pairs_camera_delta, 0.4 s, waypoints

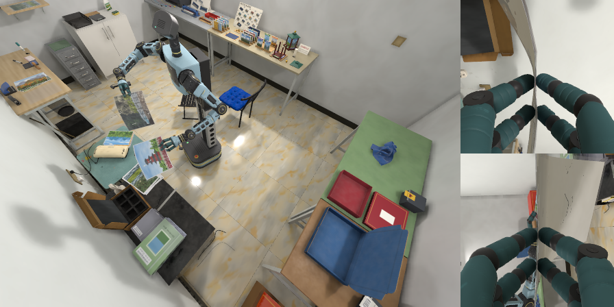R -793 -444 1267, 43 87 -22, -16 31 94, 0, tips 18 -7 132, 19 9 133, -19 7 133, -19 -9 132. L -487 -41 1172, -83 47 -29, 2 -50 -87, 0, tips 19 6 133, 19 -9 132, -19 -10 132, -19 5 132. Base. Camera 1224, 4 -51 -86

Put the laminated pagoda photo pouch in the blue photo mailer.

R: position x=+1 y=+0 z=+0 thumb thumb_x=+0 thumb_y=+29 thumb_z=-18 index index_x=+0 index_y=-40 index_z=-30 middle middle_x=+0 middle_y=-41 middle_z=-31 ring ring_x=+0 ring_y=+40 ring_z=-29 | L: position x=+1 y=+0 z=+0 rotation rx=+0.0 ry=+0.0 rz=+0.0 thumb thumb_x=+0 thumb_y=-28 thumb_z=-18 index index_x=+0 index_y=+38 index_z=-27 middle middle_x=+0 middle_y=+38 middle_z=-28 ring ring_x=+0 ring_y=-36 ring_z=-28 | base forward=+5 left=+13 turn_left=+1.4
